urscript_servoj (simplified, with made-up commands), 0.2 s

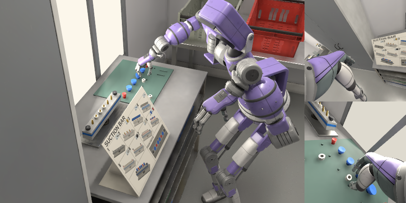R joints 118 112 -114 115 56 -35 38, 349 -516 839, 0 0 -100, 95 -30 0, 32, tips 15 23 124, 24 70 125, 6 70 126, -10 40 66. L joints 113 70 -26 103 81 -114 23, 434 388 1221, 0 0 -100, -100 0 0, 96, tips 15 12 123, 21 -106 124, 4 -106 125, -13 -107 122. Torso joints 396. Base. Camera 953 1166 2033, -28 -73 -62, -93 36 0
right: servoj([2.0550, 1.9565, -1.9827, 2.0056, 0.9687, -0.6119, 0.6666])
right: rq_move(170)
right: set_thumb([0.015, 0.023, 0.124])
right: set_index([0.024, 0.070, 0.125])
right: set_middle([0.006, 0.070, 0.126])
right: set_ring([-0.010, 0.040, 0.066])
left: servoj([1.9701, 1.2176, -0.4623, 1.7947, 1.4069, -1.9926, 0.4038])
left: rq_move(0)
left: set_thumb([0.015, 0.012, 0.123])
left: set_index([0.021, -0.106, 0.124])
left: set_middle([0.004, -0.106, 0.125])
left: set_ring([-0.013, -0.107, 0.122])
set_torso([0.396])
set_base([0.000, 0.000, 0.0000])

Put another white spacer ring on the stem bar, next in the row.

right: servoj([2.0631, 1.9181, -2.0366, 1.9813, 0.9073, -0.5803, 0.7326])
right: set_middle([0.006, 0.070, 0.125])
right: set_ring([-0.010, 0.040, 0.065])
